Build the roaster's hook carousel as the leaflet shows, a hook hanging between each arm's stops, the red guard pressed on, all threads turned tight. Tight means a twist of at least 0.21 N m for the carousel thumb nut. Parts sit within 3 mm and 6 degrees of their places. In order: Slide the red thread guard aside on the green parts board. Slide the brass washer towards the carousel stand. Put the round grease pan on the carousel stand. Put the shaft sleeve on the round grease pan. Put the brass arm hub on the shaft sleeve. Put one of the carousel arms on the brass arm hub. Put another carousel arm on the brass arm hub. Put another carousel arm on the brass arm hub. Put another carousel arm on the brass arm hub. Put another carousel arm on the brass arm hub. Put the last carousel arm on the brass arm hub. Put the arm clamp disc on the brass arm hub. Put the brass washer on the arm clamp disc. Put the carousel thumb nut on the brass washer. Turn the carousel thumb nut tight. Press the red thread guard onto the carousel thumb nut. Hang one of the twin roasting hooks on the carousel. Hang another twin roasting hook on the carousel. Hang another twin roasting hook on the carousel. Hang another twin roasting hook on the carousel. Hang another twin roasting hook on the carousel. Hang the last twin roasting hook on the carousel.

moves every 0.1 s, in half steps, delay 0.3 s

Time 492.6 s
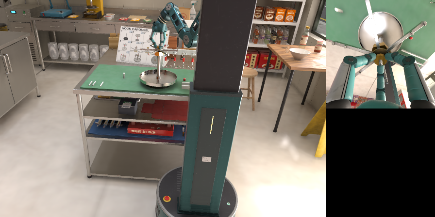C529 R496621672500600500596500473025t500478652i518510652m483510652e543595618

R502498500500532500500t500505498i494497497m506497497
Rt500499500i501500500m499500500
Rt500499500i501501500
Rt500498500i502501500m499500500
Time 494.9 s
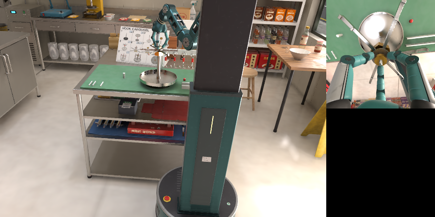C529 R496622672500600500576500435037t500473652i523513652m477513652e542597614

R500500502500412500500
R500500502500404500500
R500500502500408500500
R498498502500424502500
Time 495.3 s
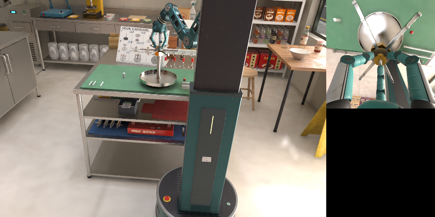C529 R496621672500600500595500470037t500473652i523513652m477513652e543596616

R498498502500444502500t500502500i498499500m502499500
R500498500498468500500t500505500i496498500m504498500
Rm504498500
Rt500505500i496498500m504498500
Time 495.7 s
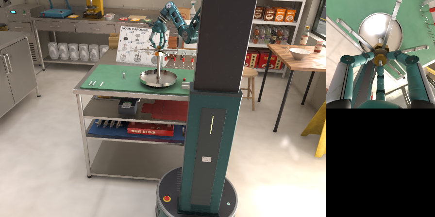C529 R496621672500600501595500532037t500473652i523513652m477513652e542591624

Rt500505500i496498500m501500500
Rt500499500
Rt500504498i496498498m506496497
Rt500511495i488493494m515491493
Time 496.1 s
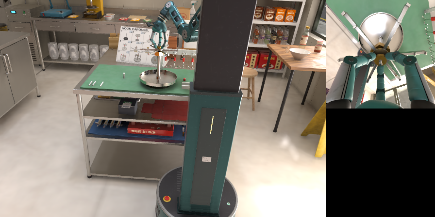C529 R496621672500600500591500541028t500478653i519511652m480512653e541589626

R500500500500504500500t500515493i484491491m519489490
R500500500502522500500
R500500500502542500500t500514494m517490491
R500500500500556500500t500515493i483490490m519489489
R500500502500564500500t500517492i480488488m522487488
R500500502500566500500t500519491i478487486m523486486
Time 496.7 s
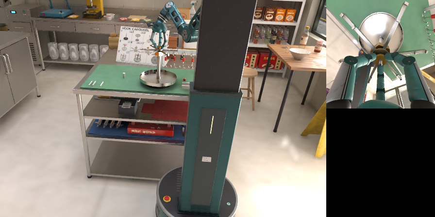C529 R496621672500600500594500534025t500479652i517510652m481511652e542590625

R502498502500568500500
R502498502502568500500t500518491i477487486
R502500502502566500500
R502498502500560500500
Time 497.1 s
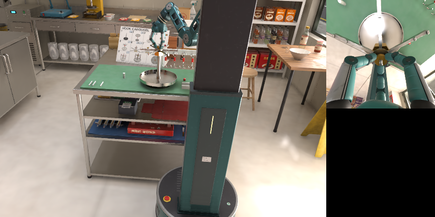C529 R496621672500600500599500490024t500480652i518510652m482511652e543594620

R502498500500550500500t500513494i482490491m518490491
R502500500500530500500t500505498i494496497m506496497
Rt500499500i499500500m499500500
Rt500499500i500500499m499501500
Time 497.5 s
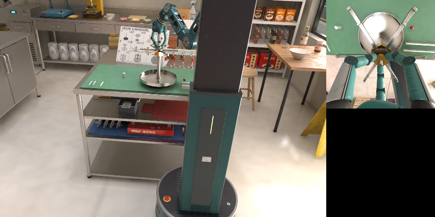C529 R496621672500600500584500445024t500481652i518510652m482510652e542596615

R502500500t500498500i501501500m499501500
Rt500498500i502501500m499501500
Rt500497500i503502500m497502500
Ri502501500
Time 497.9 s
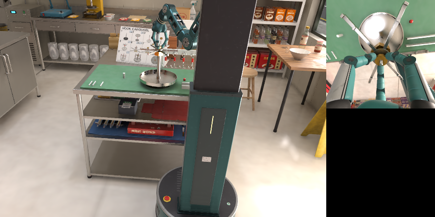C529 R496621672500600500576500435028t500478652i519511652m480511652e542597614

hold
Rt500498500i501501500
hold
hold
